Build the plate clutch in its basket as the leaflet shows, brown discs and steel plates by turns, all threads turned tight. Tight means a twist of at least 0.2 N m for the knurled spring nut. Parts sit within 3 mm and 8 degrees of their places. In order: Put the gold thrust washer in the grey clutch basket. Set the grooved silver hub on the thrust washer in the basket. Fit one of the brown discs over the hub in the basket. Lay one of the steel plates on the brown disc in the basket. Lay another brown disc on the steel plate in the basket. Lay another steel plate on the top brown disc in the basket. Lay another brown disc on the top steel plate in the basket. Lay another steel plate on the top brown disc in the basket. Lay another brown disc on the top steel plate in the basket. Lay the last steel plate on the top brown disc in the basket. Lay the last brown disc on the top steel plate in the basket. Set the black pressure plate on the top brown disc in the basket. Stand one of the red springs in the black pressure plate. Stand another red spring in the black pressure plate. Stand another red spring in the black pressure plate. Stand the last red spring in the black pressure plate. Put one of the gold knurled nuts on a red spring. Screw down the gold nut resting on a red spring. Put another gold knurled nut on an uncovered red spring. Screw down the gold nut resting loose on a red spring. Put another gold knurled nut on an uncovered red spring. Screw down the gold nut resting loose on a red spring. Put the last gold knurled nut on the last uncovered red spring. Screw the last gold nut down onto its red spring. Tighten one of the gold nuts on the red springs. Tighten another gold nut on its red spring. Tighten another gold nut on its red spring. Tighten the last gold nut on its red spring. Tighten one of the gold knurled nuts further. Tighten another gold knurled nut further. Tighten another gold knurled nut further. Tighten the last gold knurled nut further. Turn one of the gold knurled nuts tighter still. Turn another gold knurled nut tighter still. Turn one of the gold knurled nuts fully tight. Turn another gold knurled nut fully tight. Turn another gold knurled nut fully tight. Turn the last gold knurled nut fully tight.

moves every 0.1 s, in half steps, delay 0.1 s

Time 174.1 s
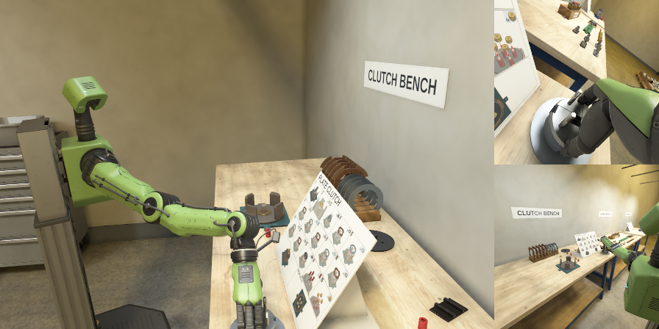C519 R498654417502600500501500400075t515506625i521593627m504597625r488594622e433611482

R496442501499496498500
R496438505499496498500
R499446510499496498500
R509464528501496502500
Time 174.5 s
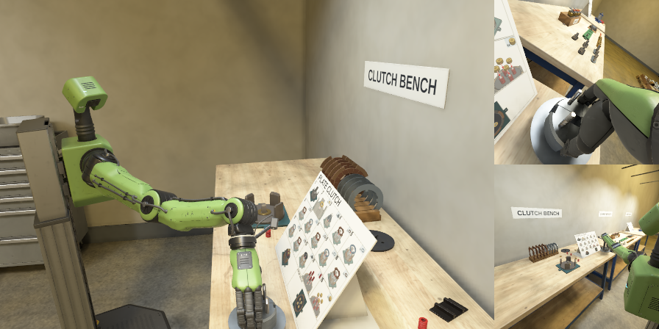C519 R498644417503600499503499400075t515506625i521593627m504597625r488594622e432609481

R516482547502496503500
R517492551502496503500
R511494538502498503500
R503494522
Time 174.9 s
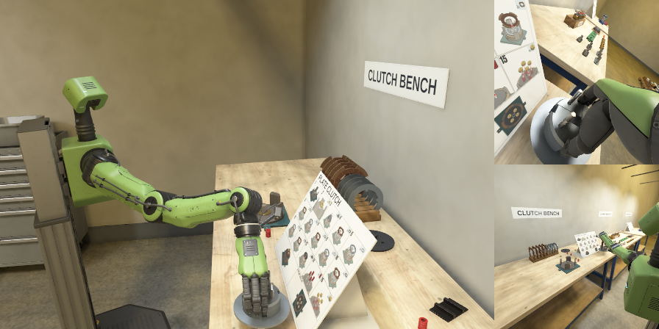C519 R501642425501600501506501400075t515506625i521593627m504597625r488594622e434610483

Rt502543491i499480501
hold
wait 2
R498490501
R498482501e499490498
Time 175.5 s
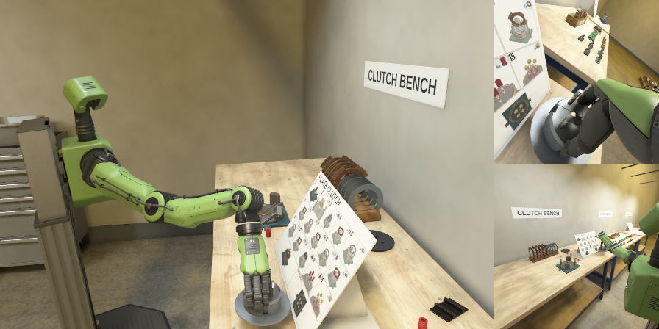C519 R502643427501600501506501400075t515506625i521593627m504597625r488594622e434611483

R497468502e499476498
R497452502e499462498
R497440502e499454498
R497430502e498448497
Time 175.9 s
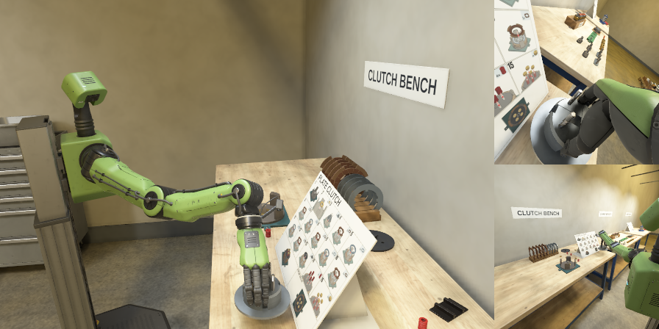C519 R502637427501600501506501400075t515506625i521593627m504597625r488594622e434606483

R497436502e499450498
R499444503t501543491e499452498
R499448503e500454500
R499444503e500454500
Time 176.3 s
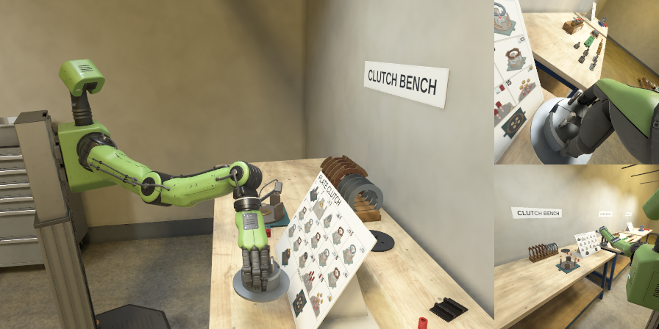C519 R502625427501600501507501400075t515506625i521593627m504597625r488594622e434596483

R497448502e500454500
R497458502e500458500
hold
hold
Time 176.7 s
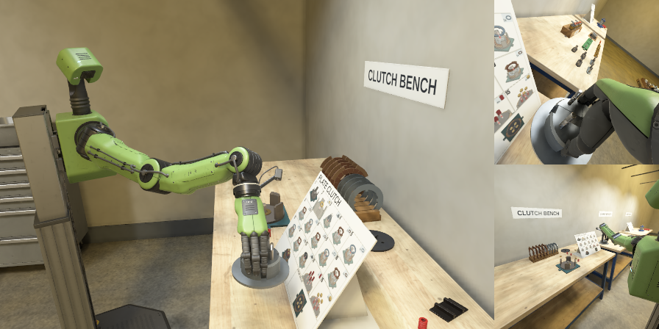C519 R502617427501600501506501400075t514506625i521593627m504598625r488594622e434586483

hold
hold
hold
B500500499
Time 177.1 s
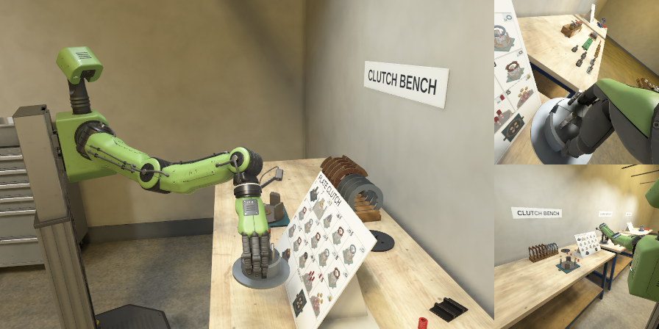C519 R502618427501600501506501400075t514506625i521593627m504598625r488594622e434586483

B500500490
B500500475
R493490497 B500500462
B500500461
